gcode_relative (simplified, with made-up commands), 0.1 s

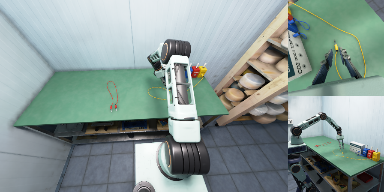R 611 -118 85, -13 -48 -87, -97 25 0, 27. Base. Head -4 52. Camera -5 130 716, 61 -4 -79, -7 -100 0

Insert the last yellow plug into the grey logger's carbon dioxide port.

G91 G1 X-1.1 Y-2.4 Z-6.7
